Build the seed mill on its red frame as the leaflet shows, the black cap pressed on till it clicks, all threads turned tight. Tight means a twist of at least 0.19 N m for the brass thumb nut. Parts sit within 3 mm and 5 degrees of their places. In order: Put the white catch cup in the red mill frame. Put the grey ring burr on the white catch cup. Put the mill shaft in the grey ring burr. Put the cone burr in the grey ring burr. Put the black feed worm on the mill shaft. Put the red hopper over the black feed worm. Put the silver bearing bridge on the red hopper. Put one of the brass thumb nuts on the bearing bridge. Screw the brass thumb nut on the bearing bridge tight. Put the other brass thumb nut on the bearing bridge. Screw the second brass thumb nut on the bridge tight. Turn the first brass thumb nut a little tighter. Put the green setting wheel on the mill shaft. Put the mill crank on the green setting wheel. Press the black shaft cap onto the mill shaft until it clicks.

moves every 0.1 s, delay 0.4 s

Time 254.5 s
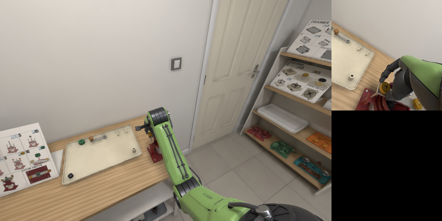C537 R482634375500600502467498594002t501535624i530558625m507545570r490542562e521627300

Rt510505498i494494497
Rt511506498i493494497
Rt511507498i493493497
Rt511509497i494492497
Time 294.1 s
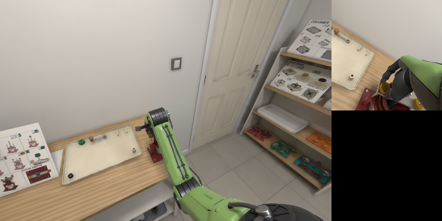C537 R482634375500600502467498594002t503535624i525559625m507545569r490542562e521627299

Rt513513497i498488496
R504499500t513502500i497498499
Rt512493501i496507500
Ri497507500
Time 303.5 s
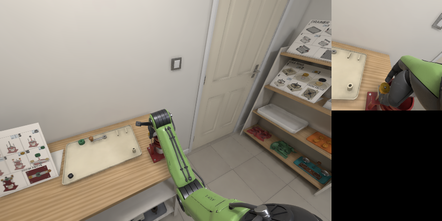C537 R482633376482598501493498600020t515523624i515571626m507543572r490541564e524628298

R501484499
R500492499
hold
hold
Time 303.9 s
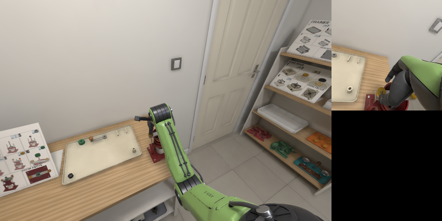C537 R482626375482598501493498600020t515523624i515571626m507544574r490540566e522626301

hold
R500500500
R502499501500500499500t500498500i500501499
R513496508500502496500
R526493516500504494500
R535490521499505492500i500501500
R539489522499506491500
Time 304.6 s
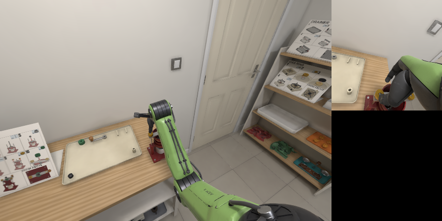C537 R482623375481598501494498600020t515523624i515571626m507544574r490540566e522624303

R538492520499506492500
R534499515499505493500
R523511509500503495500
R511521504
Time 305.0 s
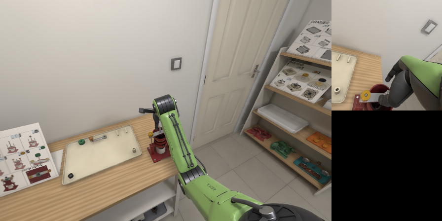C537 R492620381490599501498499600022t515521624i515572625m507544574r490540566e527621309

R504524501
R501519500
R500511500
R500504500
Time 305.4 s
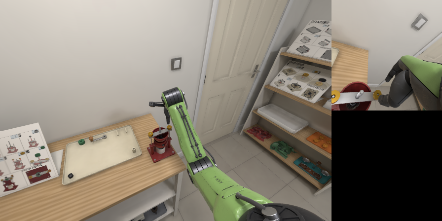C537 R506620388499600500505500600023t515521624i515573625m507544574r490540566e534617314

hold
hold
R499506500
R499513500500499500500
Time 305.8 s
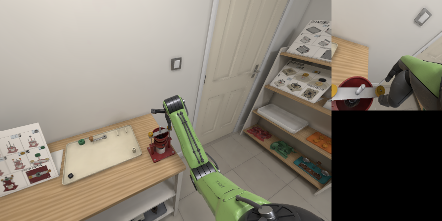C537 R507628388500600500505500600023t515521624i515573625m507544574r490540566e536621310

R499514499
R500510499
R500505500
hold
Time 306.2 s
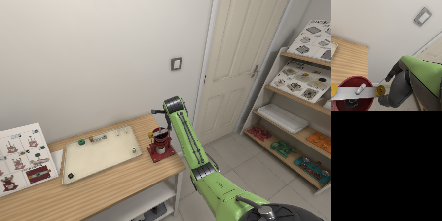C537 R507629388500600500505500600023t515521624i515573625m507544574r490540566e536621310

hold
hold
Rt501505500i500496500
hold
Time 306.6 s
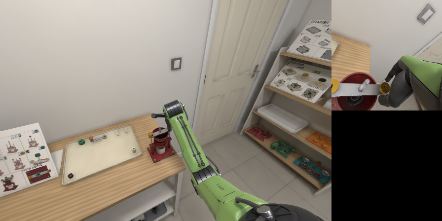C537 R507634388500600500504500600023t515521624i515573625m507544574r490540566e537623308

Rt500505500
Rt500504500i500496500
Rt500503500
Rt500503500i500496500
Rt500499500i500496500
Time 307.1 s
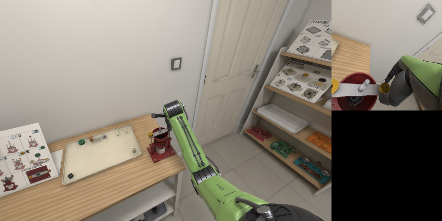C537 R507634388500600500504500600017t515525624i515569625m507544574r490540566e537623308

Ri500496500
Rt500501500i500499500
Rt501508498i501494498m500500499r500500499
Rt501511498i501492498m500500497r500500497
Rt500508498i501494498
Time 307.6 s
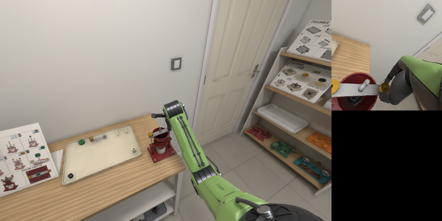C537 R507634388500600500504500600013t515527624i515565625m507544574r490540566e537623308

Ri501493498m500500497r500500497
Rm500500497r500500497
Rt500508498m500500497
Ri501492498m500500497r500500497
Rm500500497r500501497
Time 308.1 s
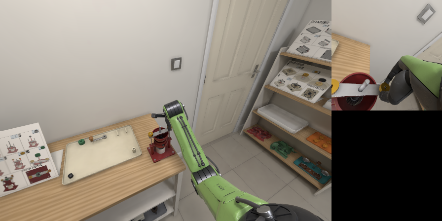C537 R507634388500600500505500600011t515529624i516564625m507544571r490540563e537623308

Rt500509498m500500497
Ri501491498m500500497r500501497
Rt500510498m500500497r500501498
Rm500500497
Rm500501498r500501499
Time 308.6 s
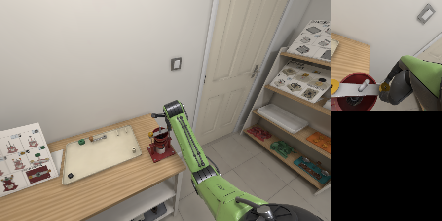C537 R507634388500600500505500600011t515529624i515564625m507544568r490541559e537623308

Rt500510497i501490497r500501499
Rt500511497i502490497
Ri502489497
hold
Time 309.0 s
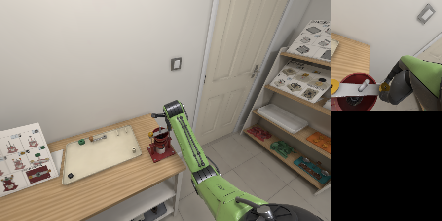C537 R507634388500600500505500600010t515529624i515564625m507544564r490542557e537623308

Rt500512497
hold
Ri501488496
Rt501509497i502491497m500500501r500500501
Rt500496500i500504500m500500502r500499502
Rt498495500i502505500m500500503r500499503
Rt493497500i506503500m500500503
Rt488502500i512498500r500500502
Rt486506500i514494500m500500502
Rt490508500i509493500r500500502
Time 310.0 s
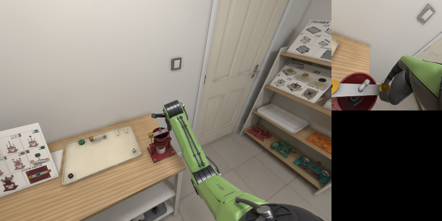C537 R507634388500600500505500600012t516528624i516564625m507545564r490543556e537623308

Rt499511500i501490499m500500502
Rt509515498i494486496
Rt513517497i491483494
Rt515511499i493487496
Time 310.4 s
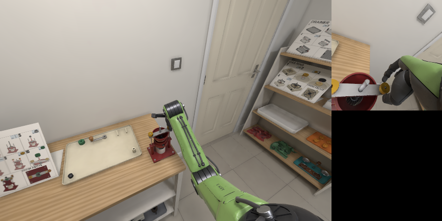C537 R507634388500600500504500600013t504528624i527565625m507545567r490542559e537623308

Rt515511498
Rt515512497i494487495r500500501
Rt515513496i493487494m500500501
Rt515514495i493486493
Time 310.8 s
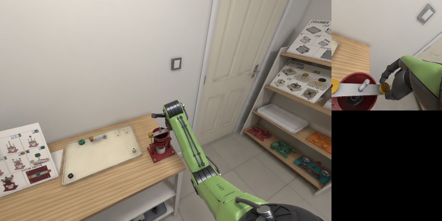C537 R507634388500600500504500600002t502535624i528558625m507545569r490542561e537623308

Rt516515494i494486493
Rt516517494
R501500499i497485494
Rt514519494
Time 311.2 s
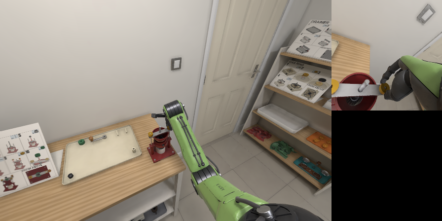C537 R506633388500600500504500600004t504533624i525559626m507545569r490542561e537623308

Rt509498500i496503500
Rt508495500i497506500
Rt506495500i498506500
Rt498497500i504503500
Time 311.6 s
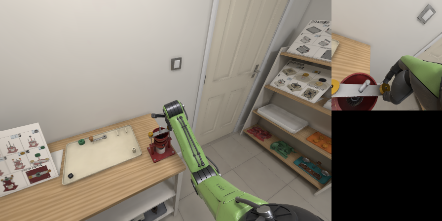C537 R506634388500600500504500600008t508530624i518562625m507545570r490542562e537623308

Rt489500500i510500500
Rt485505500i515495500
Rt486507500i513493500
Rt495510500i505491499
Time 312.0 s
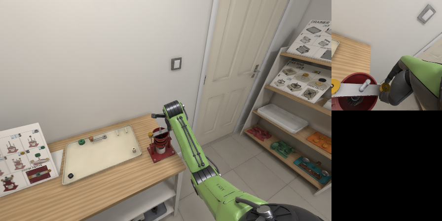C537 R506634388500600500504500600015t516526624i515567625m507545570r490542562e537623308

Rt505513499i496487497
Rt512517498i491483495
Rt515511499i493487496
Rt515510498
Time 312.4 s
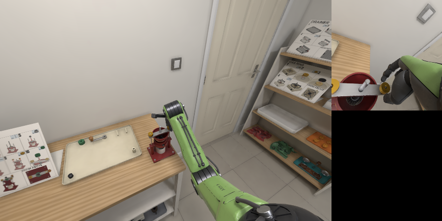C537 R507634388500600500504500600011t502529624i529564625m507545570r490542562e537623308

Rt515511498i494488495
Rt515512496i494488494
Rt515513495i493487493
Rt516514495
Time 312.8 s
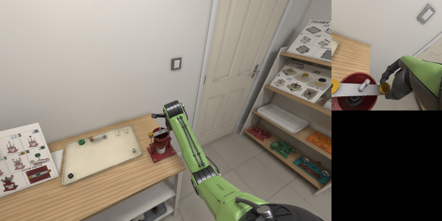C537 R507634388500600500504500600001t502535624i527557625m507545570r490542562e537623308

Rt516515495i494486494
Rt516517494
hold
Rt510499500i497503500
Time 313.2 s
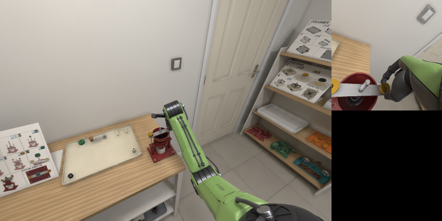C537 R506634388500600500504500600004t504533624i525559625m507545570r490542562e537623308

Rt508496500i497505500
Rt508495500i498507500
Rt501497500i500504500
Rt492499500i507501500
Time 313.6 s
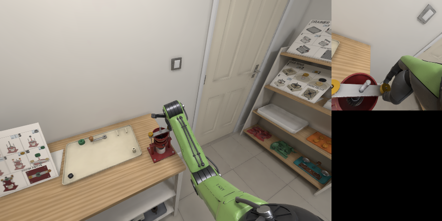C537 R506634388500600500504500600008t508530624i517561625m507545570r490542562e537623308

Rt486503500i513496500
Rt485507500i515493500
Rt491509500i509492499
Rt501512500i500489498
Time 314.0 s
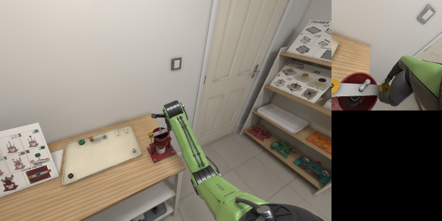C537 R507634388500600500504500600016t516525624i515568625m507545570r490542562e537623308

Rt510516498i493485496
Rt513517497i491483494
Rt515511499i493488496
Rt515510498
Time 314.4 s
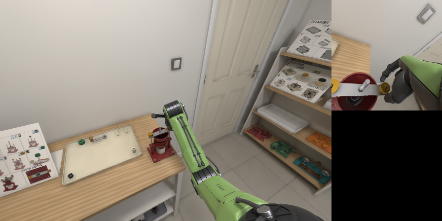C537 R507634388500600500504500600009t500530624i531562625m507545570r490542562e537623308

Rt516511497i494488495
Rt517513496i494487494
Rt516514495i493487493
Rt515516494
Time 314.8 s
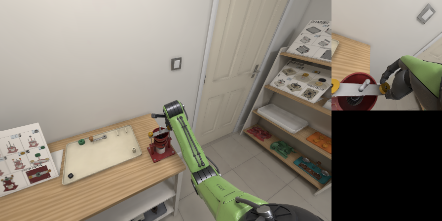C537 R507634388500600500504500600001t502535624i527557625m507545570r490542562e537623308

Rt514517494i495486494
hold
R505500500i498485495
Rt507514496i499489496
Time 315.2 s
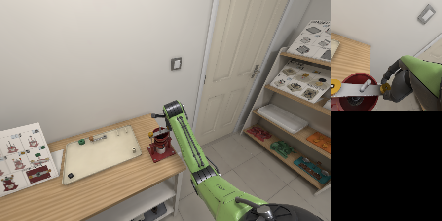C537 R506634388500600500504500600005t507532624i524559625m507545570r490542562e537623308

Rt505503499i497499499
R505500500t505495500i497507500
Rt505495500
Rt502496500
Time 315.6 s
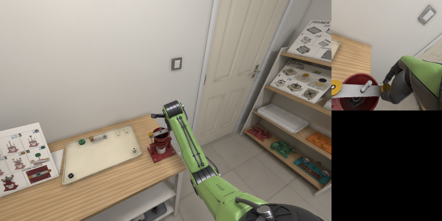C537 R506634388500600500504500600008t512530624i518561625m507545570r490542562e537623308

R500500500
Rt499499500i501501500
Rt500501500i500499500
Rt499500500i500501500m500500502r500499501
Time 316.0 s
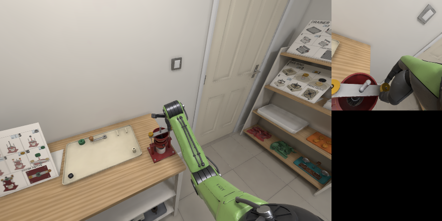C537 R507634388500600500504500600014t517527624i515567625m507545570r490542562e537623308

Rt499500500m499499504r500498504
Ri500501500
Rt499498500i500502500m499499503r500499503
hold
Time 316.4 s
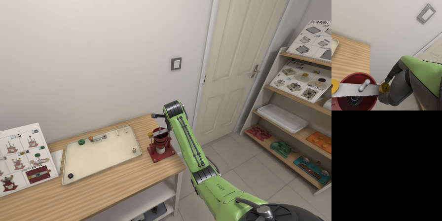C537 R507634388500600500504500600017t516525624i515568625m507545570r490542562e537623308

hold
Rt500499500
R500501499
hold
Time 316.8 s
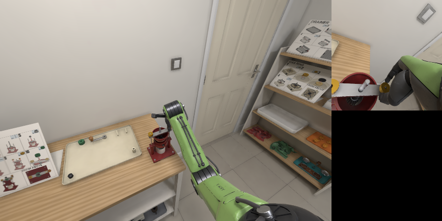C537 R507634388500600500504500600017t515525624i515570625m506544573r490540565e537623308

R500501500
hold
R500501500
hold
hold
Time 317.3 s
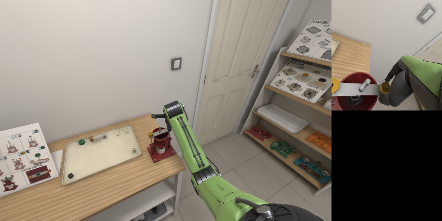C537 R507634388500600500504500600019t515523624i515571625m506544574r490540566e537623308

R500501500
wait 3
R500501500
hold
hold
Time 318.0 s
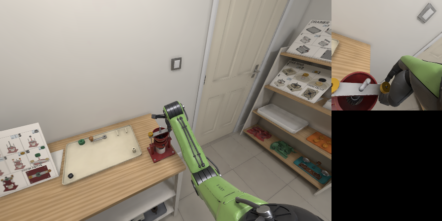C537 R507635388500600500504500600019t515523624i515571625m506544574r490540566e537623307

hold
R499499500
R499498500
R499497500
hold
R500498499
R500498499
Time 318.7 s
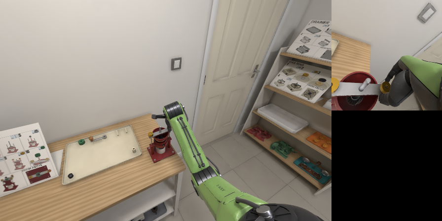C537 R507635388500600500504500600019t515523624i515571625m506544574r490540566e537623307

hold
hold
hold
Rt500505500i500496500
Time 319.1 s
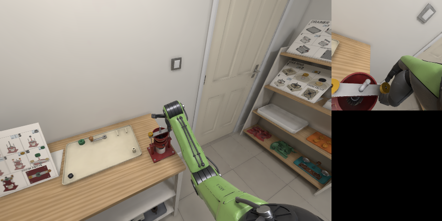C537 R506634388500600500504500600019t515523624i515571625m506544574r490540566e537623308

hold
Rt500505500i500496500
Rt500504500i500496500
Rt500504500i500496500
Rt500501500i500495500
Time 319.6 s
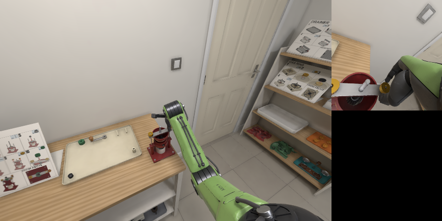C537 R507634388500600500504500600017t515525624i515569625m506544574r490540566e537623308

Ri500499500
Rt500506498i500494498m500500499r500500499
R500500500t501513496i502488496m500500497r500500497
Rt501518494i502483494
Rt501517495m500500497r500500497
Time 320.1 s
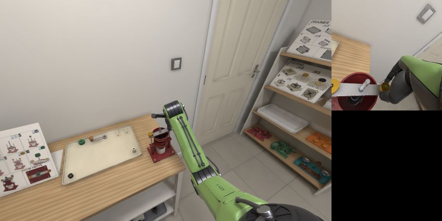C537 R507634388500600500504500600011t515529625i515565626m506544574r490540566e537623308

Rm500500497r500500497
Rm500500497
Rm500500497r500500497
Rm500500497r500501497
hold
Rm500500497r500501498
